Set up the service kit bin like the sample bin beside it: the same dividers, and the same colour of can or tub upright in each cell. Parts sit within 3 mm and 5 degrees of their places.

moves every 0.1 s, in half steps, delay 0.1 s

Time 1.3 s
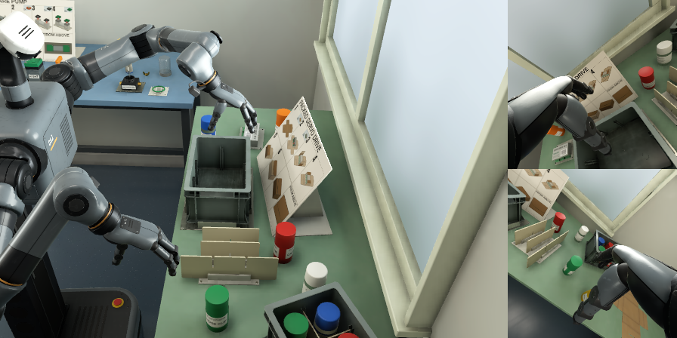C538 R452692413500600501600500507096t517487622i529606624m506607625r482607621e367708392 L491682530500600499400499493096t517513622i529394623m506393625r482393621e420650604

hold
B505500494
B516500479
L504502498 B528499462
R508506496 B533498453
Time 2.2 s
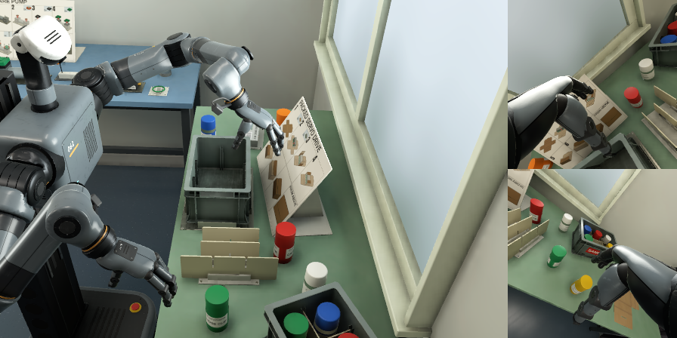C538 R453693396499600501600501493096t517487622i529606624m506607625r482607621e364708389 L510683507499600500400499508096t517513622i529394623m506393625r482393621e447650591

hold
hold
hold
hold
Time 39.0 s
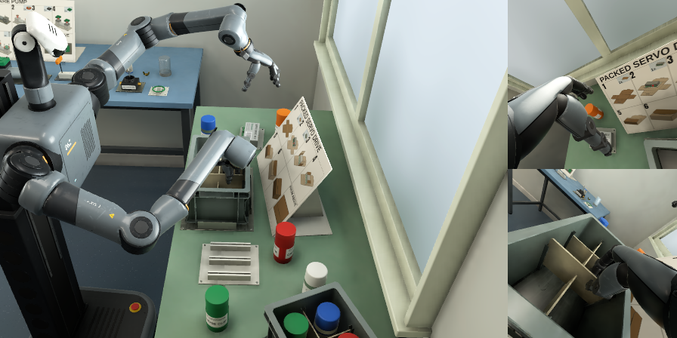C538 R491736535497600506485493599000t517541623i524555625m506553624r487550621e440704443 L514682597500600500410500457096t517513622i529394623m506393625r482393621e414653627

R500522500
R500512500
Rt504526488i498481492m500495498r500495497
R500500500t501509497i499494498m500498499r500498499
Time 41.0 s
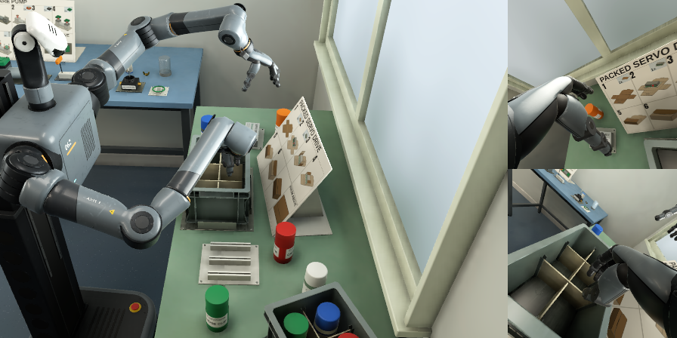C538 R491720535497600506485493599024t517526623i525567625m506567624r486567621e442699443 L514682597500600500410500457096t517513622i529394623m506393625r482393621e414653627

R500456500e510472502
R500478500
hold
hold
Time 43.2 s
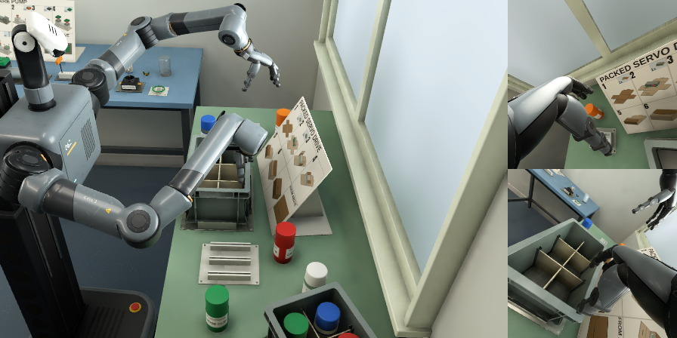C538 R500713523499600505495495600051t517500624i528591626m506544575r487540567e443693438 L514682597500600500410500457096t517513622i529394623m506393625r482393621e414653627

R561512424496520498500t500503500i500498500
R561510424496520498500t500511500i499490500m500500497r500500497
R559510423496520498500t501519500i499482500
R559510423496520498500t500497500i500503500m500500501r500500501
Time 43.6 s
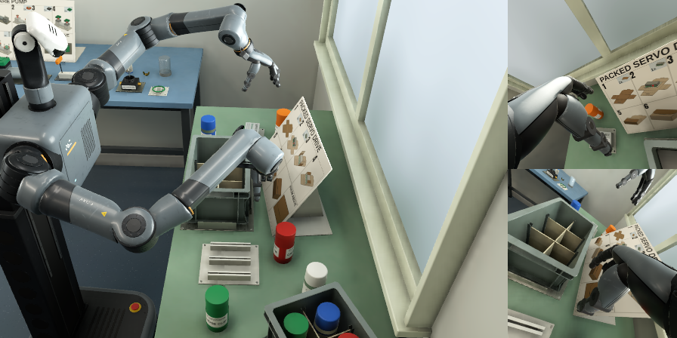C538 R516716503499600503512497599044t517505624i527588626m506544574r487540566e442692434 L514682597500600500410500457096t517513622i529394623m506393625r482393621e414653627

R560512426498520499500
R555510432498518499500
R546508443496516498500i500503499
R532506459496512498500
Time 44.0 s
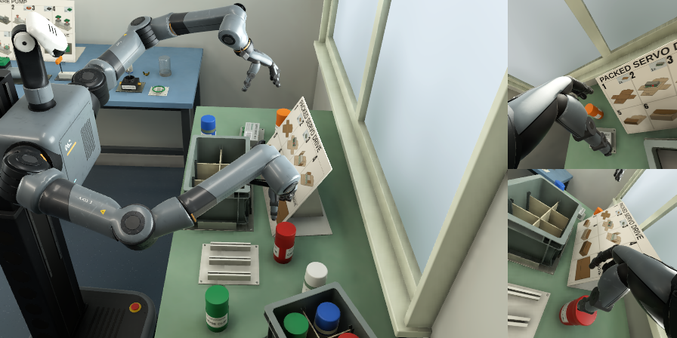C538 R528719487499600502527498596046t517504624i527590626m506544575r487540567e443689434 L514682597500600500410500457096t517513622i529394623m506393625r482393621e414653627

R519504476498506499500
R510500487
R505500493500502500500
R502500496
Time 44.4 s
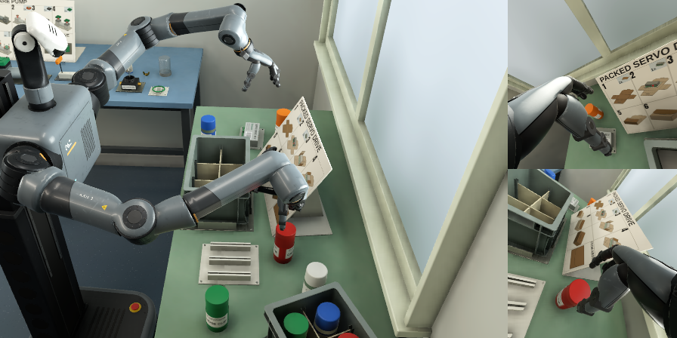C538 R533719480500600501532499595048t517502624i528590625m506544575r487540567e444686435 L514682597500600500410500457096t517513622i529394623m506393625r482393621e414653627

R501500498
hold
hold
R505516498498500499500
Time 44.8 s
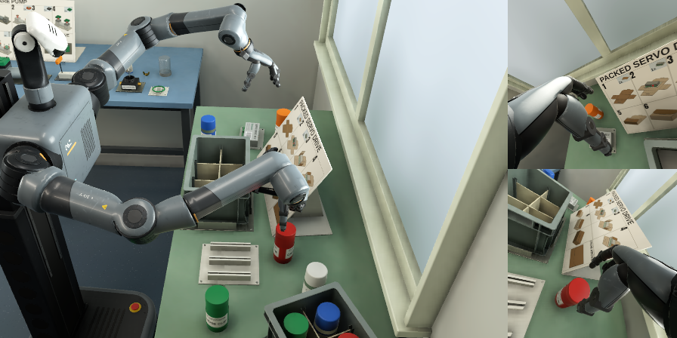C538 R534720480500600501533499594048t517502624i528590625m506544575r487540567e444686435 L514682597500600500410500457096t517513622i529394623m506393625r482393621e414653627

R510532498
R510536498
R507534499
R503534499
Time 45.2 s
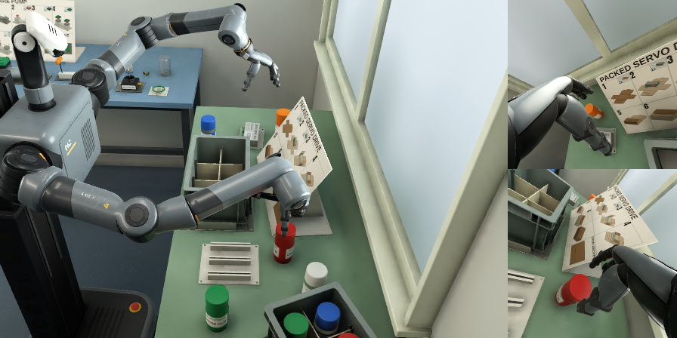C538 R535725479500600500533500594048t517502624i528590625m506544575r487540567e444687438 L514682597500600500410500457096t517513622i529394623m506393625r482393621e414653627

R500534500t500501500i500497500
R500532500t500507500i499491500
R500526500t500511500i499488500e500504500
R500514500t500510500i499488500
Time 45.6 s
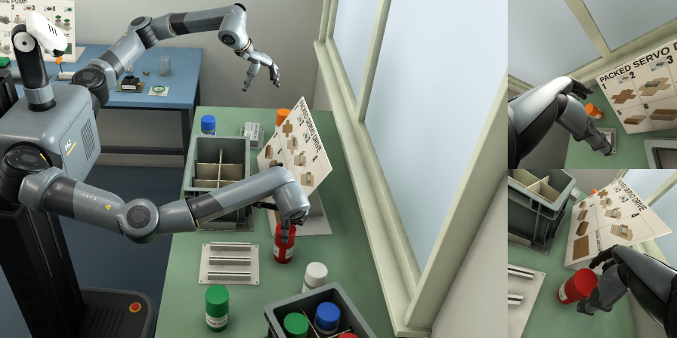C538 R536732479500600500533500594044t517504624i527586625m506544575r487540567e444690439 L514682597500600500410500457096t517513622i529394623m506393625r482393621e414653627

Rt500509500i499495500
Rt501504500i500494499r500500499
Rt502518498i499480496m500500497r500500497
Rt503532493i497467490
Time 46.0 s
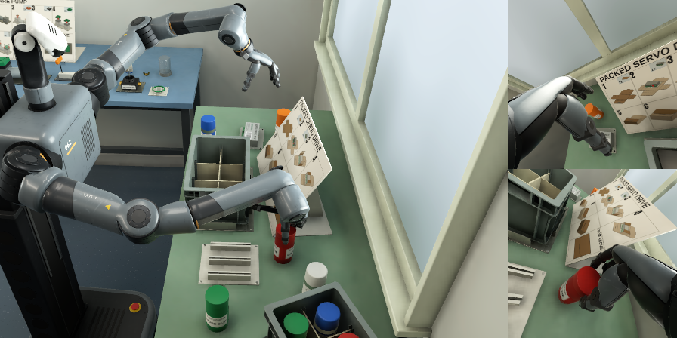C538 R536734479500600500533500594034t516511624i526579625m506544575r487540566e444690439 L514682597500600500410500457096t517513622i529394623m506393625r482393621e414653627

Rt503536492i497465489m500500497r500500497
Rt505538490i497462487m500500497r500500497
Rt507537491m500500497r500500497
R500496500t508533492i497466489m500500497r500500497
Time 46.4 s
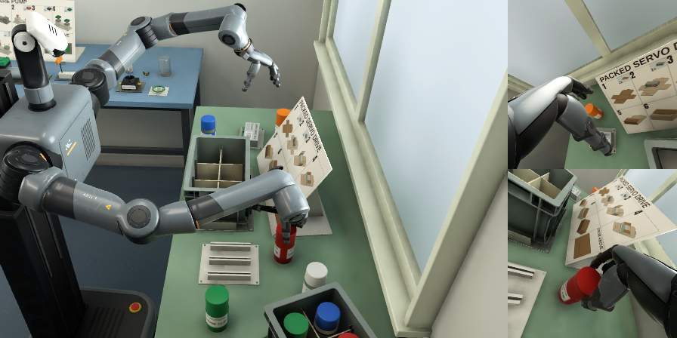C538 R536734479500600500533500594032t513513623i526578625m506544571r487540563e444690439 L514682597500600500410500457096t517513622i529394623m506393625r482393621e414653627

R500476500t508530494i497469491m500500497r500500497
R499452502500498500500t508526495i498472493m500500497
R496424505500496500500t507524496i498475494m500500497r500501498
R492404509500496500500t505522497i498477495m500500497r500501498
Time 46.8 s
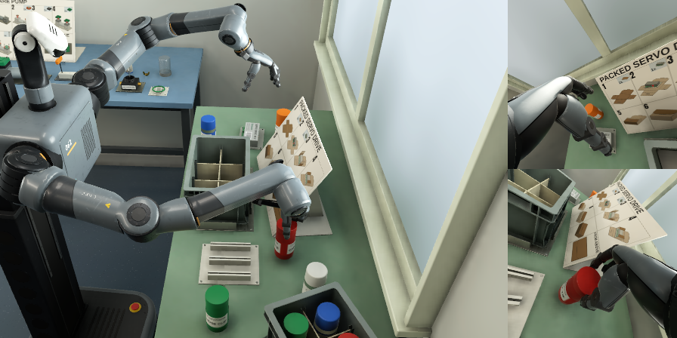C538 R536727479500600500532500595033t515512624i526578625m506544567r487540559e444688439 L514682597500600500410500457096t517513622i529394623m506393625r482393621e414653627

R488396519500496500500t504521497
R480402531500494500500m500501498r500501499
R471410547500490500500t504523497
R463420560500488500500t504526496i498474494r500501499e504468506
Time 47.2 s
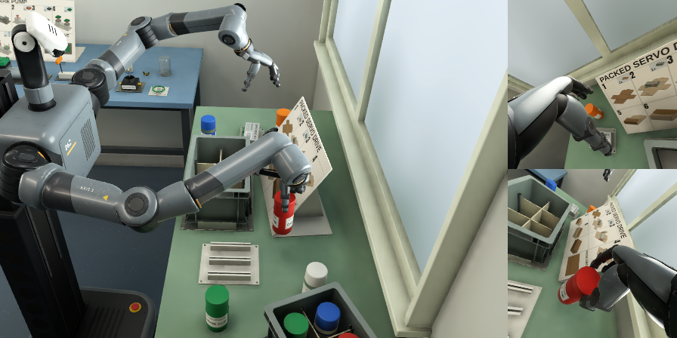C538 R533705485501600500528500596033t516511624i526578625m506545564r487542557e446680438 L514682597500600500410500457096t517513622i529394623m506393625r482393621e414653627

R456436573500486500500t504528495i497472493
R450450581500486500500t504529494
R448466587499486502500t505529495
R447474588499486502500t506528495
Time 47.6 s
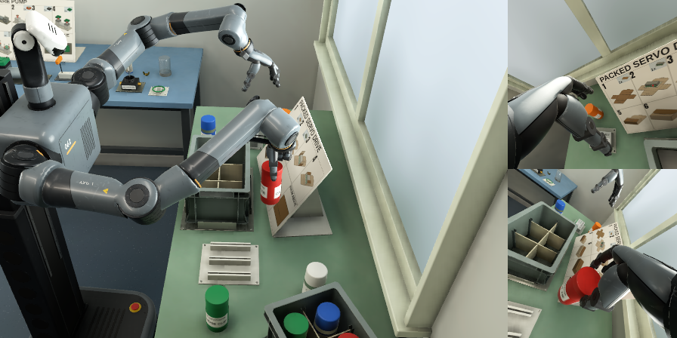C538 R524693499501600500519500598033t515511624i526577625m506545563r486543556e446676440 L514682597500600500410500457096t517513622i529394623m506393625r482393621e414652627

R446480590502488501500t506526496i498473493
R445480589502488501500i498474493
R445482589500486500500t505525496i498475494
R445486589500486500500t504525496e504492536
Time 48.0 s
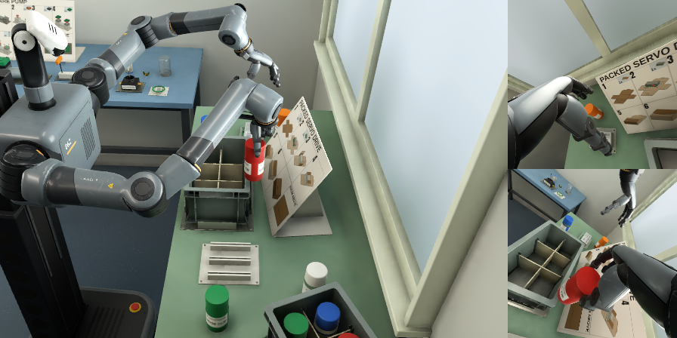C538 R511688521500600499508501600033t516511624i526577625m506545563r486543556e447676446 L514682597500600500410500457096t517513622i529394623m506393625r482393621e414652627

R443494593502484501500e503490538
R446500590502482501500e501496544
R456512573502486501500
R467524553502492501500
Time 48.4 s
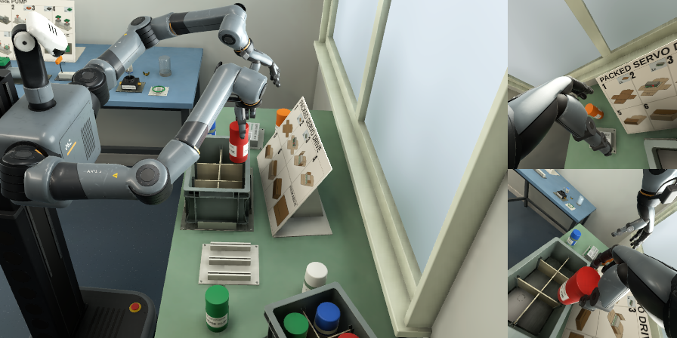C538 R499688541500600500495500600033t516511624i526577625m506545563r486543556e448674455 L514682598500600500410500457096t517513622i529394623m506393625r482393621e414653627

R481524529500494500500
R493520510
R499512502
R498506499
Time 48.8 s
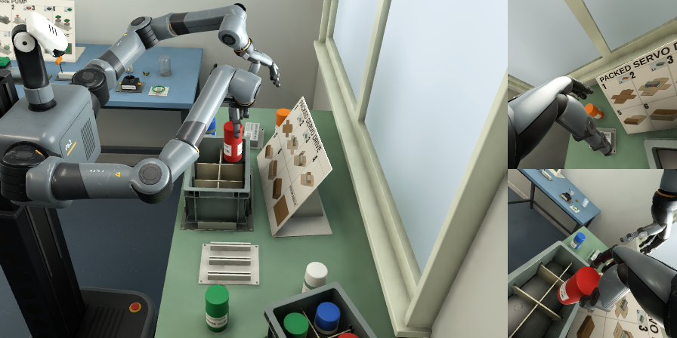C538 R496693547500600499492501600033t516511624i526577625m506545563r486543556e448676459 L514682597500600500410500457096t517513622i529394623m506393625r482393621e414653627

hold
hold
hold
R501512498
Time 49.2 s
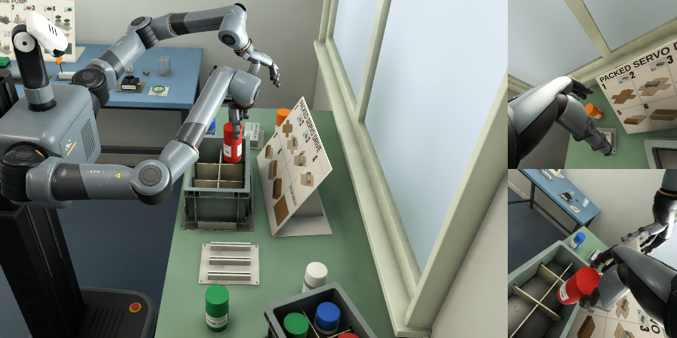C538 R496693547500600499492501600033t516511624i526577625m506545563r486543556e448677459 L514682597500600500410500457096t517513622i529394623m506393625r482393621e414653627

R501528498
R500546500
R500556500
R498564499
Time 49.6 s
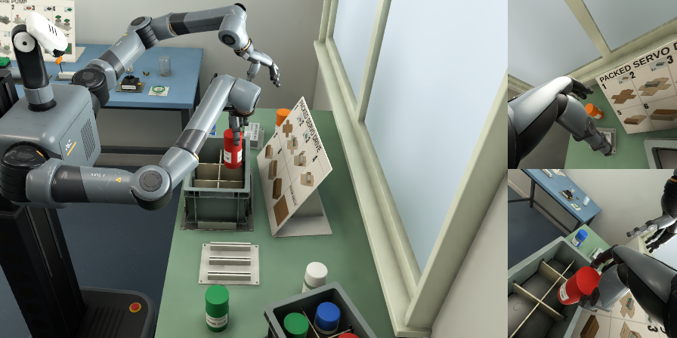C538 R496701547500600499492501600033t516511624i526577625m506545563r486543556e448681458 L514682597500600500410500457096t517513622i529394623m506393625r482393621e414653627

R498566499
R498570499
R499568502
R499564502
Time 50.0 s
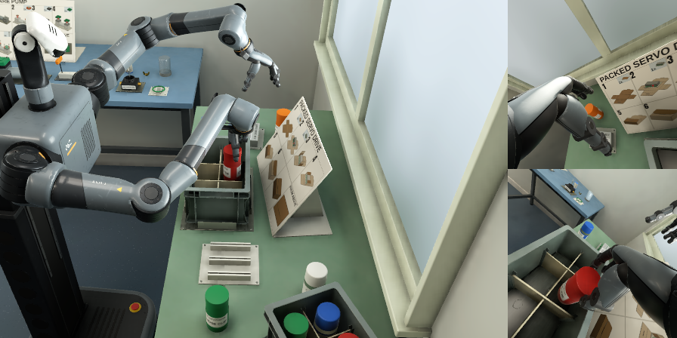C538 R496716547500600499492501600033t516511624i526577625m506545563r486543556e446689456 L514682597500600500410500457096t517513622i529394623m506393625r482393621e414653627

R500558500503500499500e493524491
R498546499
R499530497500500500500
R498520499
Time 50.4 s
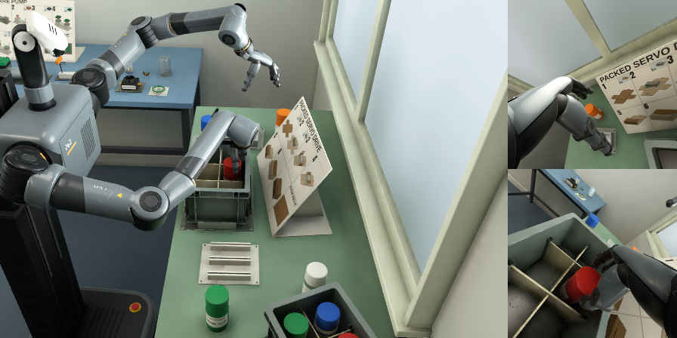C538 R496728547500600500492500600033t516511624i526577625m506545563r486543556e445695455 L514682597500600500410500457096t517513622i529394623m506393625r482393621e414653627

R500514500
R500508500
R500504500
hold
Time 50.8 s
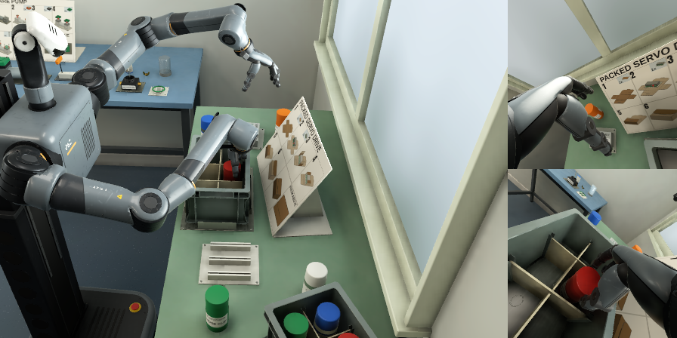C538 R496731547500600500492500600033t516511624i526577625m506545563r486543556e444696455 L514682598500600500410500457096t517513622i529394623m506393625r482393621e414653627

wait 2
Rt502513499i499487498
Rt501500500i500499500
Rt500499500i500501500
Rt500499500i500501500
Rt500499500i500502500
Rt500498500i500502500
R500498500t500496500i500504500
Rt500498500m500500501r500500501
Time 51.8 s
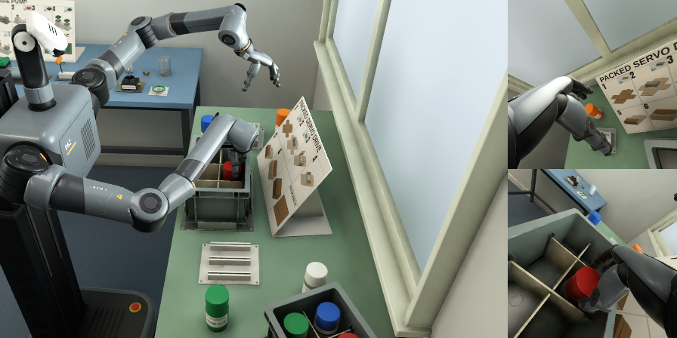C538 R496731547500600500492500600038t516508624i527581625m506545563r486543556e444696455 L514682597500600500410500457096t517513622i529394623m506393625r482393621e414653627

Rt500501500i500502500m500499505r500499505
Rt501502500m500500506r500497506
R500496500t501502500m500500506r500498507
R498478499t501502500m500500506r500499505
